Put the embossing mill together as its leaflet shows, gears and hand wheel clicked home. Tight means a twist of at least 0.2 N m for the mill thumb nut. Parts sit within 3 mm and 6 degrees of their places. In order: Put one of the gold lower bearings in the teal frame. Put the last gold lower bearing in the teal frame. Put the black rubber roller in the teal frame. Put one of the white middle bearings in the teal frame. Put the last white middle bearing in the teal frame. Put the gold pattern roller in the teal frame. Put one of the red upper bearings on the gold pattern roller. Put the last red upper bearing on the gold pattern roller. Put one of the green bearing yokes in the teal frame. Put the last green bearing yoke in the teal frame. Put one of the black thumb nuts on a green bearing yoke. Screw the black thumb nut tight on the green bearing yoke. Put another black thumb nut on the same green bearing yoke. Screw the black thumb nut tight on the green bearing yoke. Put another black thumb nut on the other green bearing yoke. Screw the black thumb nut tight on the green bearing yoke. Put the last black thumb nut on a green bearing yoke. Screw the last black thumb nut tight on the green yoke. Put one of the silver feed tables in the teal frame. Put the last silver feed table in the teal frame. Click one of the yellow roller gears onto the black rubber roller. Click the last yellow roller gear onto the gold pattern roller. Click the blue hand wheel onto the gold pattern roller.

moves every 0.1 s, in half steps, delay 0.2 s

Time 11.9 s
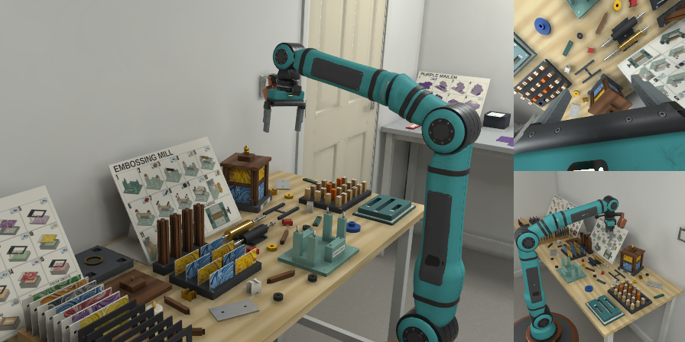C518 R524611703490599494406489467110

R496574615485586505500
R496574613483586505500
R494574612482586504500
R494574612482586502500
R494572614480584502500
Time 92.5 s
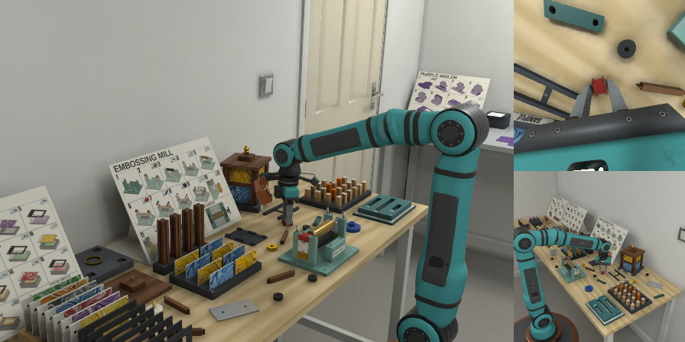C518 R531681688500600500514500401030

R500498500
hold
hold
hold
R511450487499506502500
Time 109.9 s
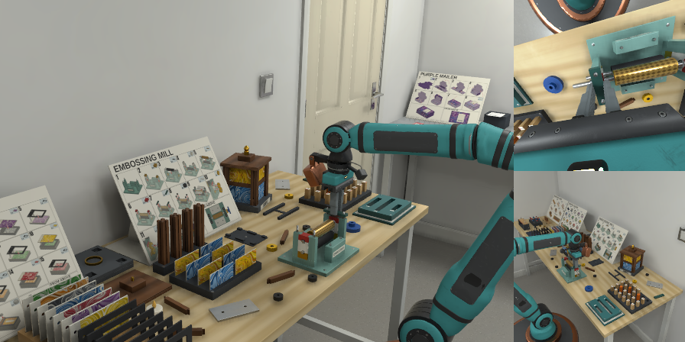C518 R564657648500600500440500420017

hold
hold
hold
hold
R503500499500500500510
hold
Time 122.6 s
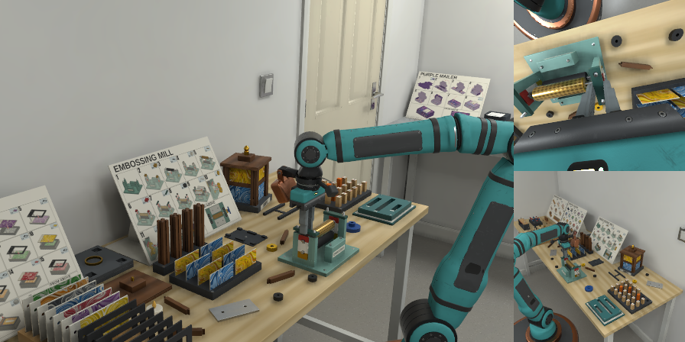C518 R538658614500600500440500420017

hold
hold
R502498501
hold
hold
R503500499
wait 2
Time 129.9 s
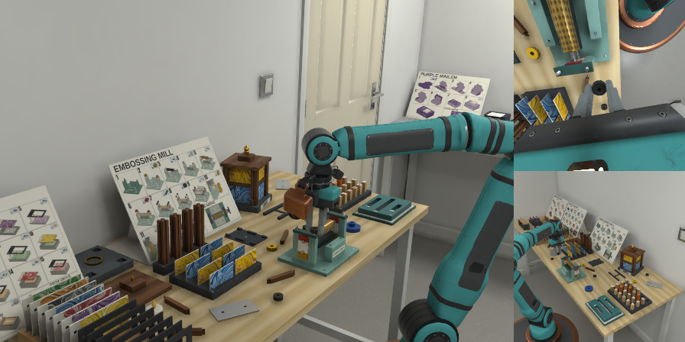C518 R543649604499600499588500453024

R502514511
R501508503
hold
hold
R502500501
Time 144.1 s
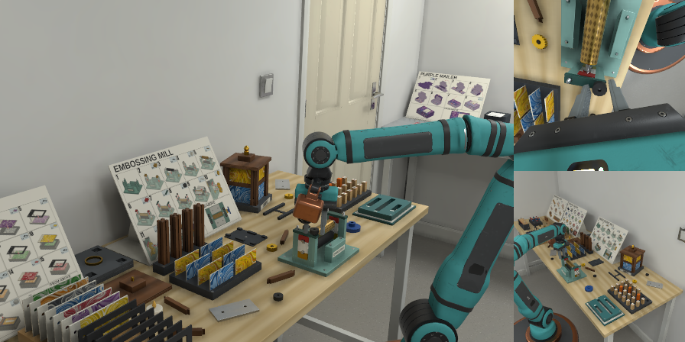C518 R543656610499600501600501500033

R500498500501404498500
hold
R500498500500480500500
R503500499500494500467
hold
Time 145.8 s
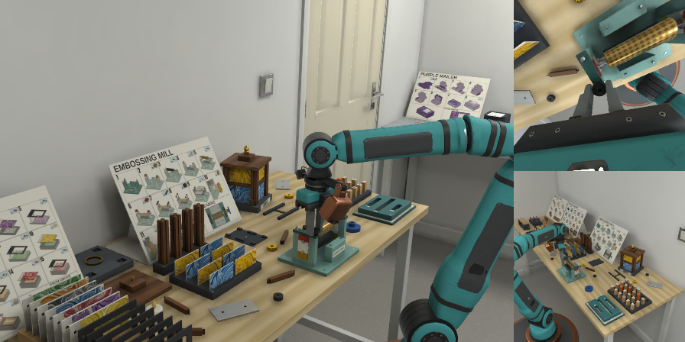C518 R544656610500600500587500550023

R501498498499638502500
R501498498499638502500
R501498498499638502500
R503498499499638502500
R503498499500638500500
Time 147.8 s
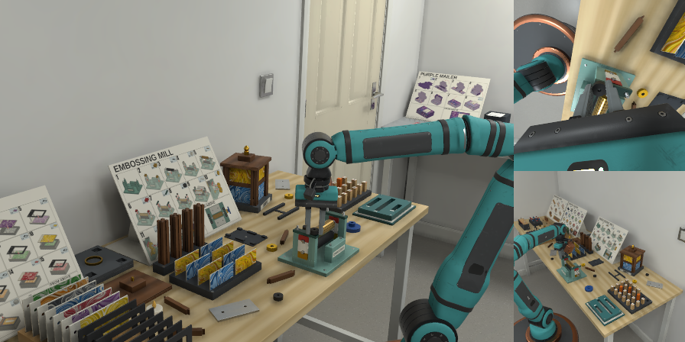C518 R544656610500600500408500539023

R501498498500638500500
R501498498500632500500
R501498498500600500500
R501498498502562501510
R501498498502530501500
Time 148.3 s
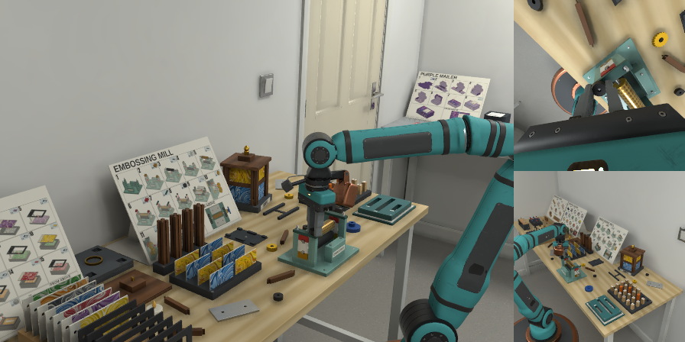C518 R544656610500600500472500596023

hold
hold
hold
hold
R502498501500454500500
R502498501500408500500
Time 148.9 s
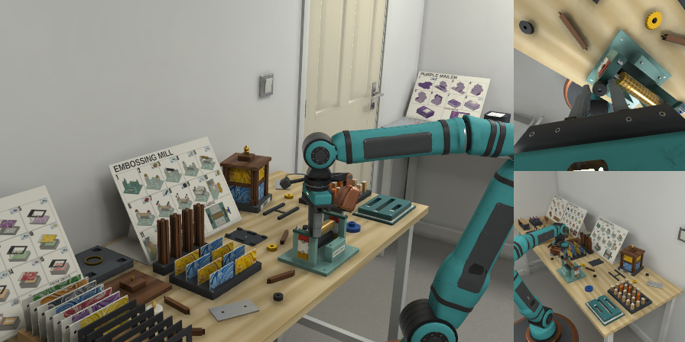C518 R543656609500600501480499598033

R503498499500372500500
R501498498500362500500
R501498498500358500500
R501498498500358500500
R503498499500356500500
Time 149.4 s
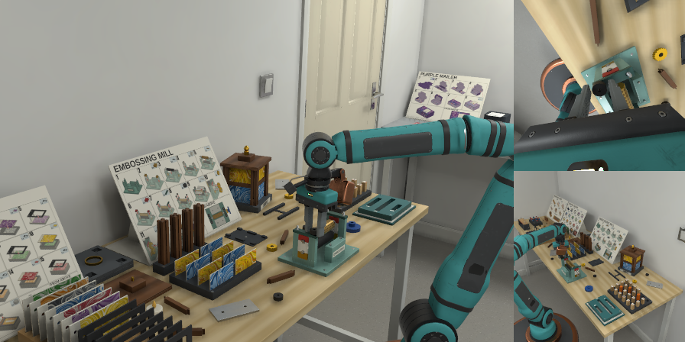C518 R543656609500600500422500562033

R502498501500356500500
R502498501500356500500
R502498501500358500500
R503498499500358500500
R503498499500358500500
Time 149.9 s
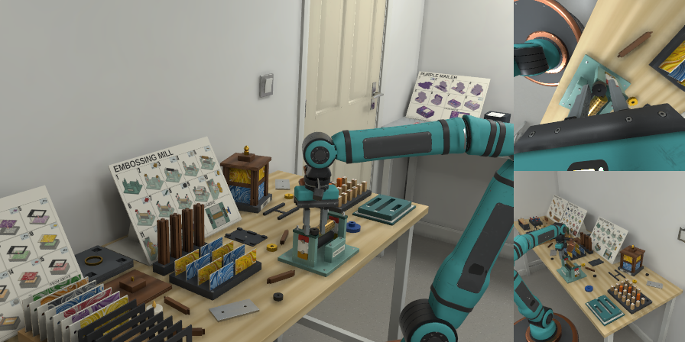C518 R543656610500600500406500465033

R501498498500356500500
R501498498500356500500
R500498500500356500500
R502498501500358500500
R502500501500358500500
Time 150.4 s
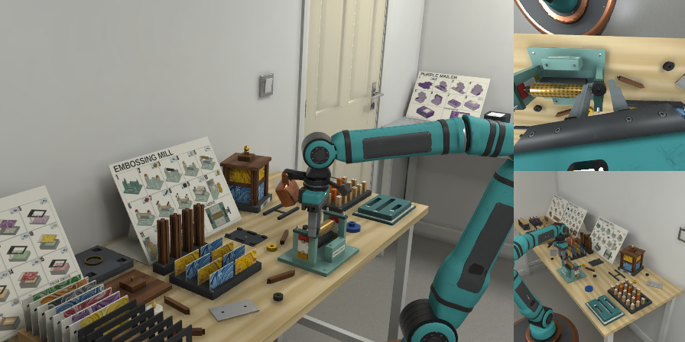C518 R543656609500600500482501402033

R503500499500358500500
R503498499498358499500
R503498499498356499500
R502498501498356499500
R500498500500356500500
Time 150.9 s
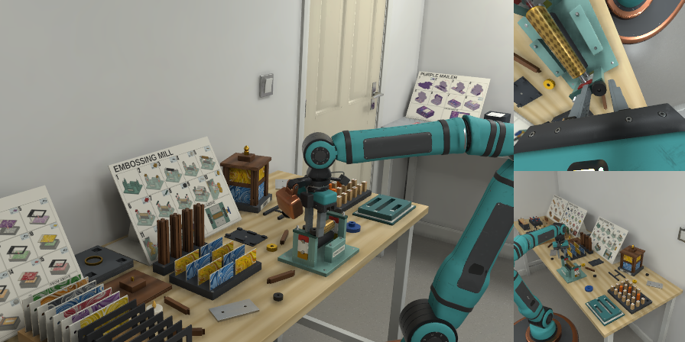C518 R544656609500600500581500442033

R500498500500358500500
R501498498500358500500
R503498499500358500500
R503498499500358500500
R503498499501356498500
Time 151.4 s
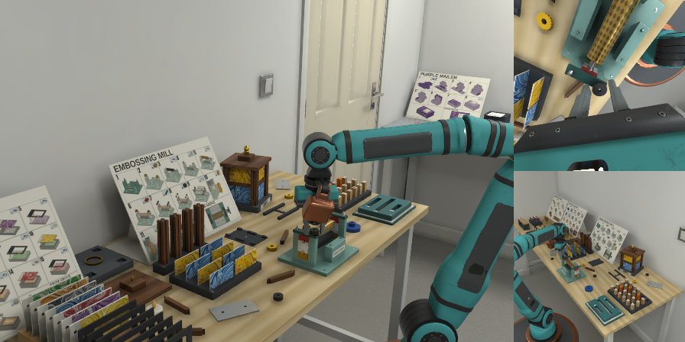C518 R543656609500600500595500530033

R500498500501364498500
R500498500501402498500
hold
R503498499500480500500
R503500499500494500467
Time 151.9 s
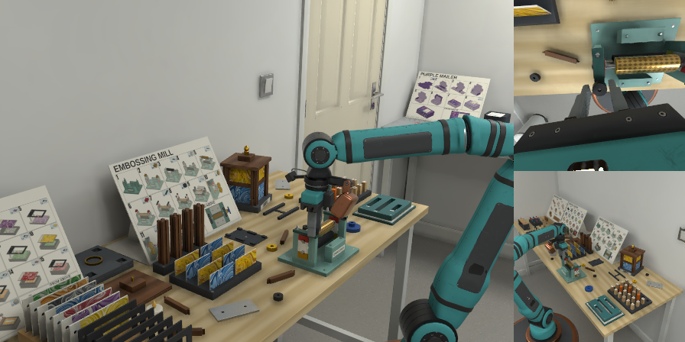C518 R543656610500600500536500593033

hold
hold
hold
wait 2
R501498498500546500500
R501498498500590500500
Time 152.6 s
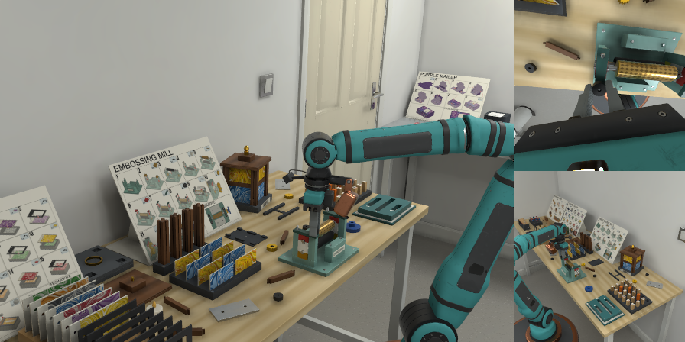C518 R544656610500600500531500595024

R501498498500624500500
R501498498500634500500
R501498498499638502500
R501498498502640501500
R501500498502640501500
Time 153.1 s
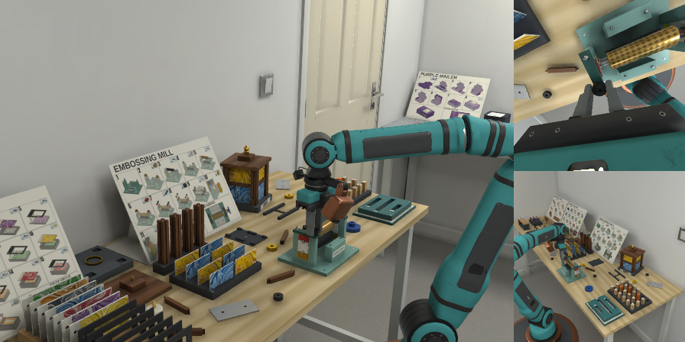C518 R543656610500600500584500554024

R501500498500640500500
R501498498499640502500
R501498498499640502500
R501498498499638502500
R501498498501638503500
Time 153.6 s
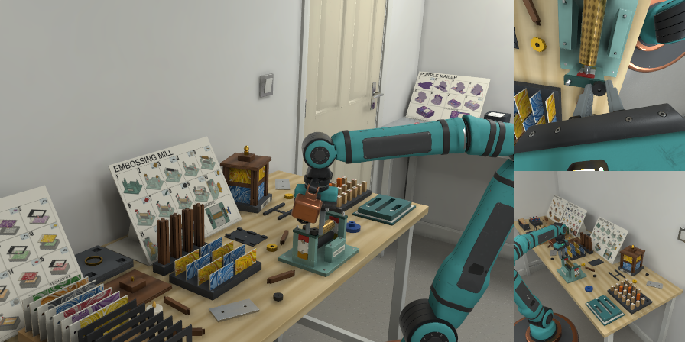C518 R543656610500600500591500458024

R501498498502638501500
R501498498502640501500
R501498498502640501500
R501498498501640503500
R501498498501640503500
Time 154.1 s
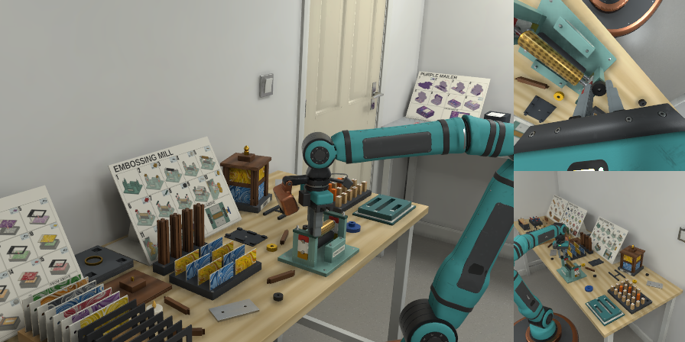C518 R543656610501600500513500401023

R503498499501640503500
R503498499500640500500
R503498499500638500500
R501498498500638500500
R501498498500640500500
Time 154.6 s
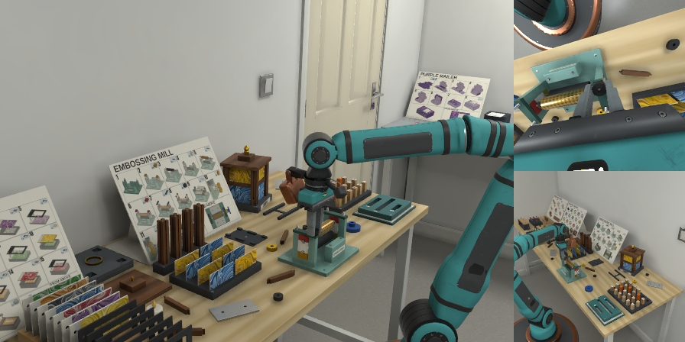C518 R543656610500600500423500436023

R501498498500640500500
R501498498500634500500
R501498498500600500500
R501498498500562500500
R501498498500530500500
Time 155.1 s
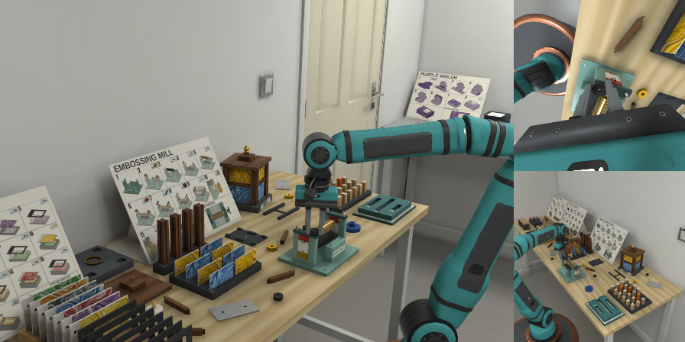C518 R543656610500600500406500533023

hold
hold
hold
hold
R501498498500518500500
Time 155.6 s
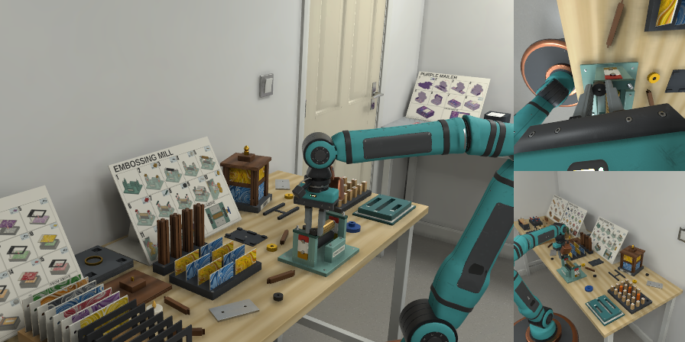C518 R543656610500600500411500545023

R501498498500534500500
R501498498500534500500
hold
hold
hold
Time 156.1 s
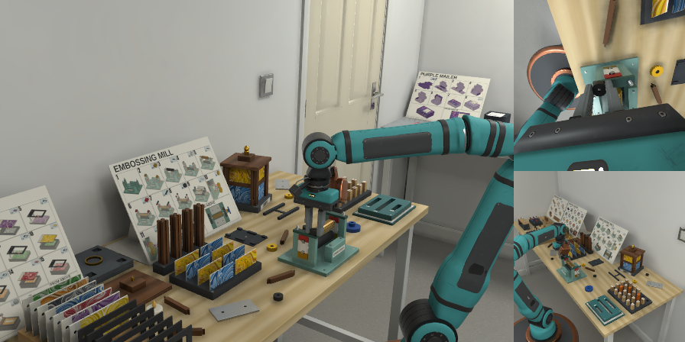C518 R543656610500600500418500558023

hold
R503498499499502502511
hold
hold
hold
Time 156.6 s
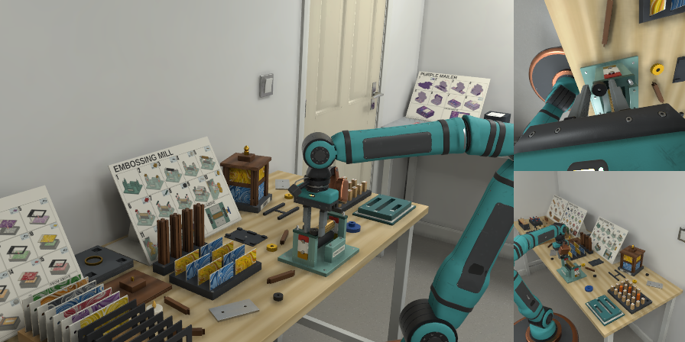C518 R544656609500600500419500559034

R501494498
R498474495500496500500
R492454487500492500500
R483450471500480500500
R470466451500466500500
R453502424500448500500
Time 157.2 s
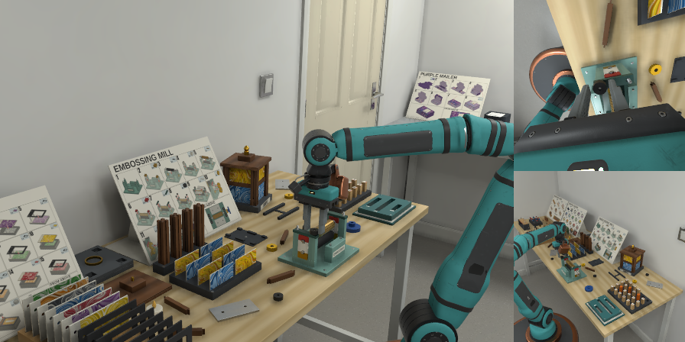C518 R542651608500600500417500556034

R438536400500432500500
R428562386500420500500
R425574380500416500500
R426580379498416499500
R430582384498420499500
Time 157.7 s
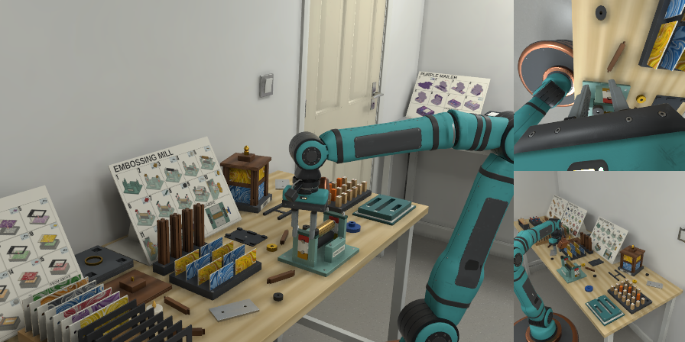C518 R530657589500600501401500512034

R443578404497434501500
R459570430497452501500
R477552458497472501500
R488534479499486502500
R496518492499494502500
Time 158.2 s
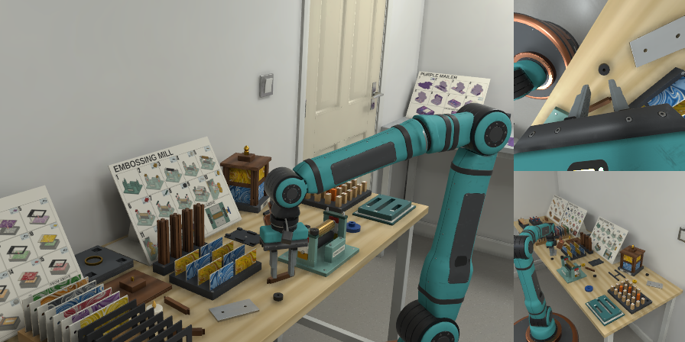C518 R518672570501600500405501469034

R501508498
hold
R502500501
hold
hold
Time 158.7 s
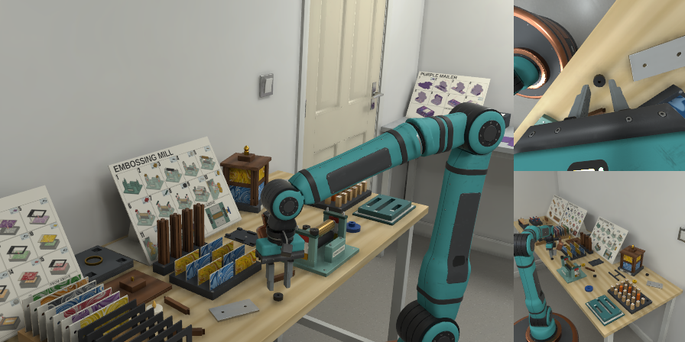C518 R518675569500600500406500466034

R502518501
R502536501
R502542501
R502534501
R502520501
hold
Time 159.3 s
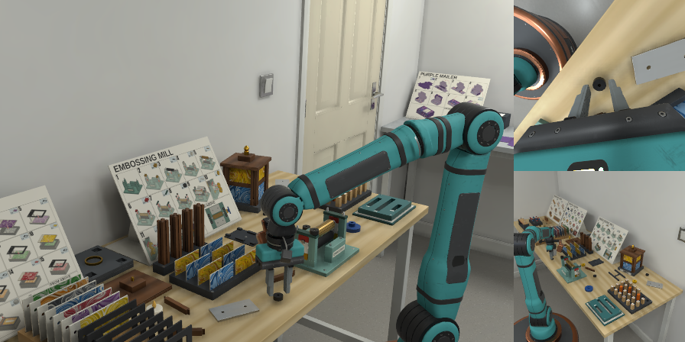C518 R518681569500600500406500466034

hold
R503500499
R503500499500500500466
hold
R502498501
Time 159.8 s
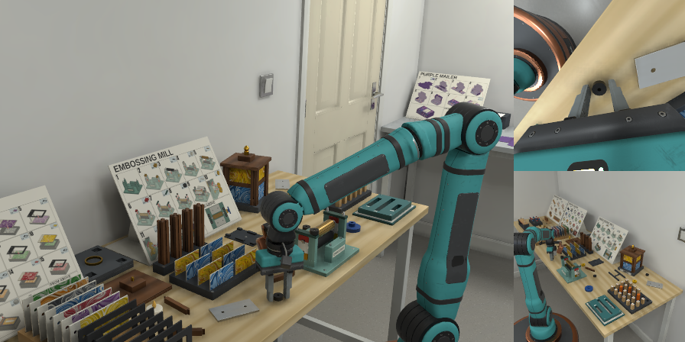C518 R518683569500600500406500466025

hold
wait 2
R508460524500484500500
R518426551500468500500
R527402580500448500500
R534402597500438500500
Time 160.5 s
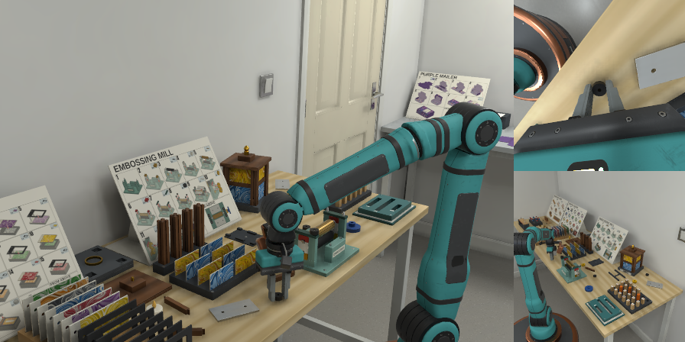C518 R518680571500600500407500462024

R536408608500430500500
R537412613500428500500
R539412613502426501500
R539414613502426501500
R540418616502424501500
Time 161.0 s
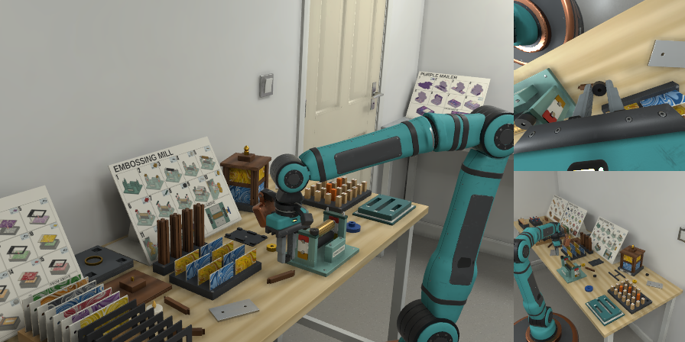C518 R524661591500600499434499425024

R538428615502426501500
R533462599502436501500
R525498574503450499500
R516520546503470499500
R507524524503484499500
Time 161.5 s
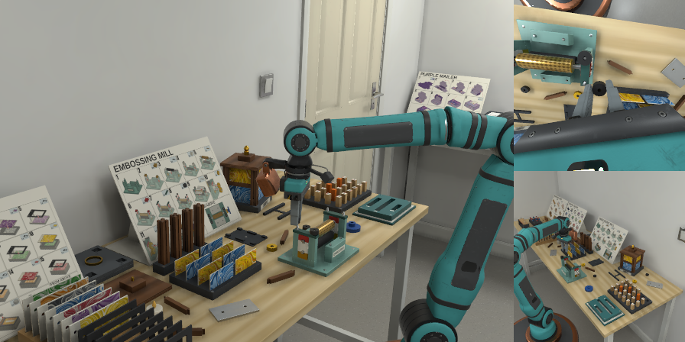C518 R532648613499600499478499402024

R504516508
R504508501
hold
hold
hold
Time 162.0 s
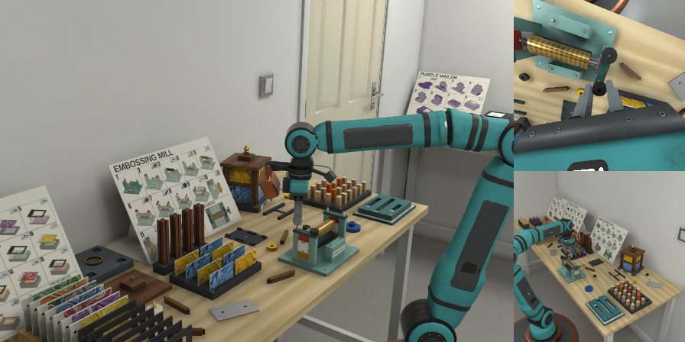C518 R533651618500600500488500401024

R500500500
R500502500
R503506499
R503508499
R503510499
R502510501
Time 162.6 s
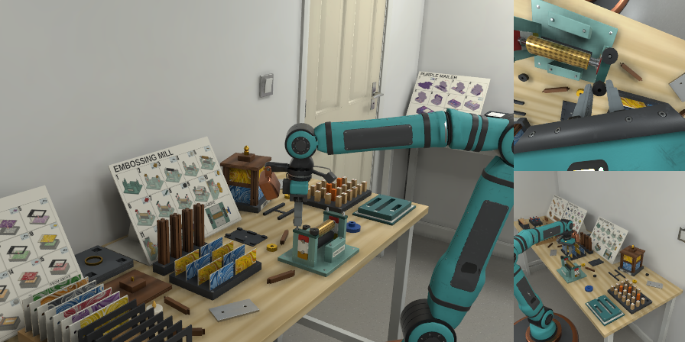C518 R533653618500600500488500401024

R502510501
R503510499
R503508499
hold
hold
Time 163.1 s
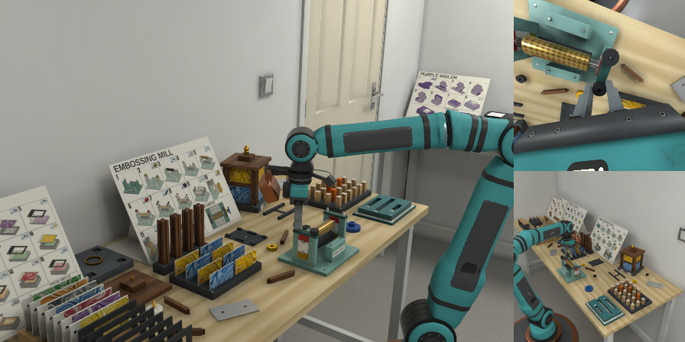C518 R533655618500600500488500401024

R502500501500544500500
R502500501500590500500
R502500501500626500500
R502500501500638500500
R502500501500642500500
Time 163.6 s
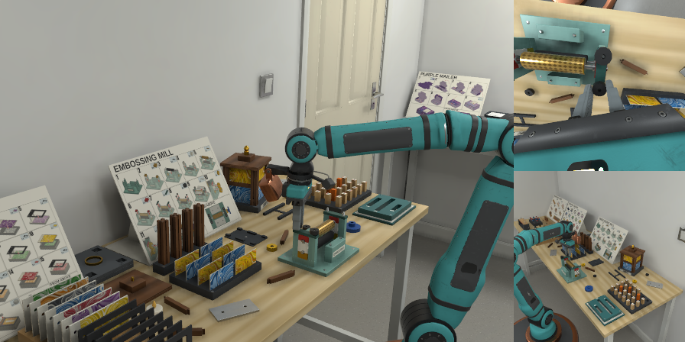C518 R533655618500600500452500413024

R502500501500642500500
R502502501500642500500
R502502501500642500500
R504502501500642500500
R504500501500644500500
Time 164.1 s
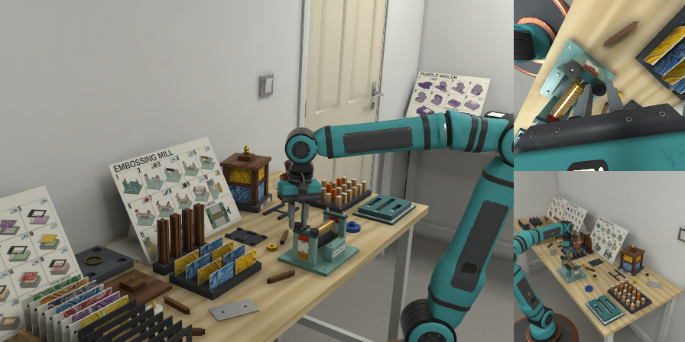C518 R533655617500600500400500505024

R504500501500644500500
R504500501501644498500
R504502501501642498500
R504502501501636498500
R504500501500602500500
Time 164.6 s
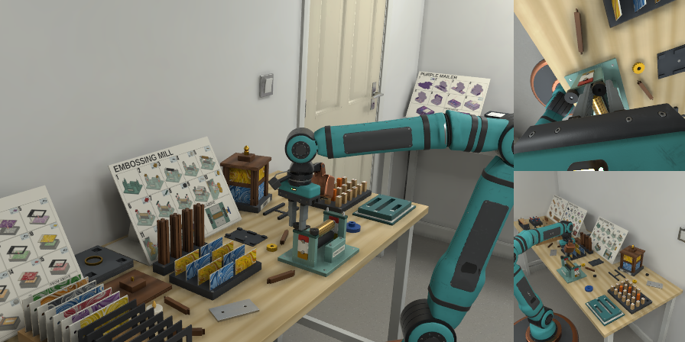C518 R532655618500600500452500587024

R504500499500564500510
R504500499500530500509
R504500499
hold
hold
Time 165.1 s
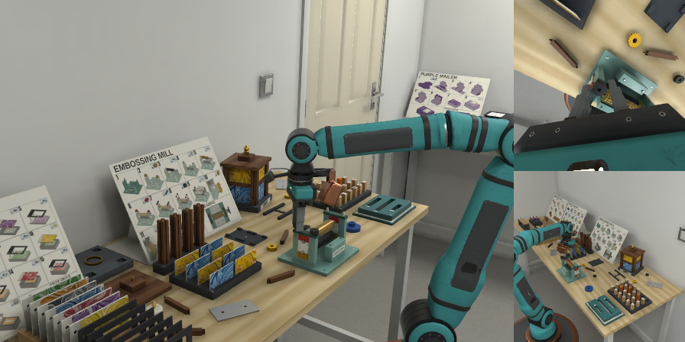C518 R533655618500600500487500599033

hold
R502498501500454500500
R502498501500410500500
R502498501500374500500
R503498499500362500500
R503498499500358500500
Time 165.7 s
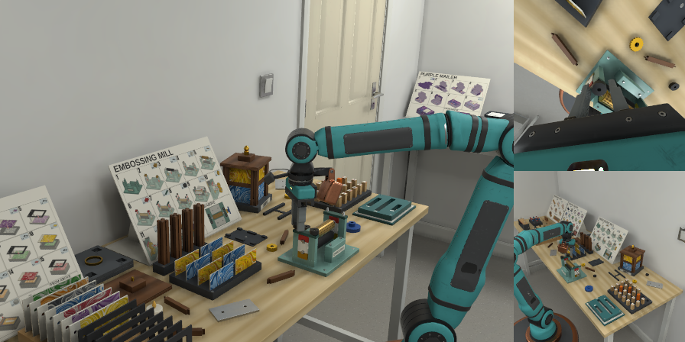C518 R533656618500600500450500587033

R501498498500358500500
R501498498502356501500
R503498499502356501500
R503498499500356500500
R502498501500358500500
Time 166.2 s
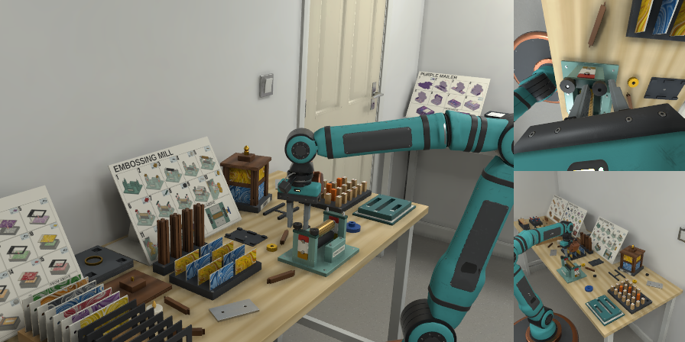C518 R533656618500600500401500513033

R502498501500358500500
R502498501499358502500
R503498499500356500500
R503498499500356500500
R503498499500358500500
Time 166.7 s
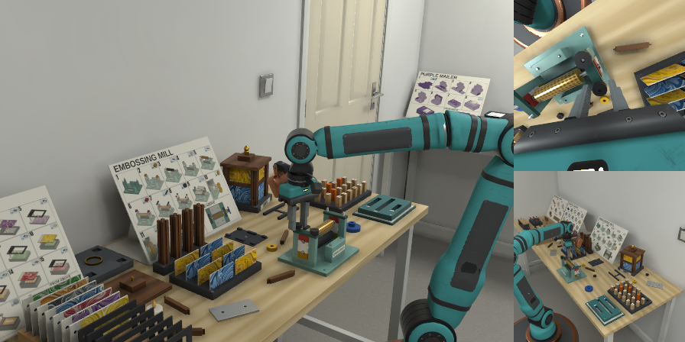C518 R533655618500600500446500416033

R502498501500358500500
R502498501500358500500
R500498500498356499500
R501498498498356499500
R502498501498358499500
